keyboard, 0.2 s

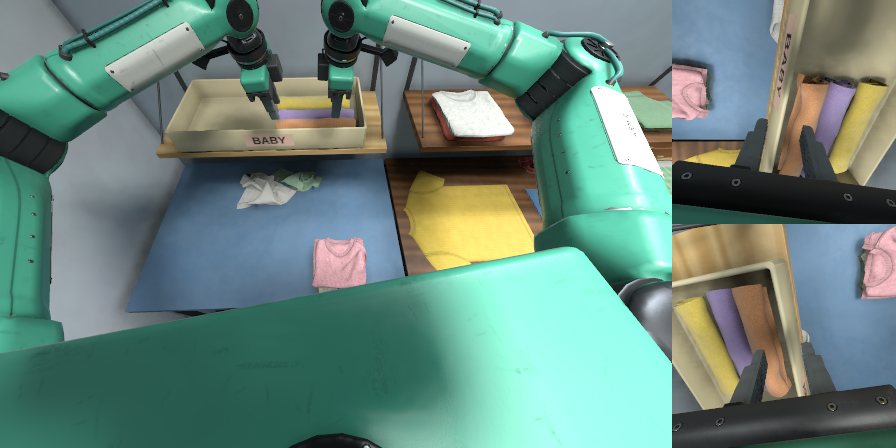R -1 329 526, -9 97 24, 2 24 -97, 38. L -149 327 517, 7 97 25, -5 -25 97, 36. Base. Camera 807, 0 87 50, 100 0 0

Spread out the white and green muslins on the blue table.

R> a5 f3 s24 i2 x4 L> a10 f2 s25 i2 x4
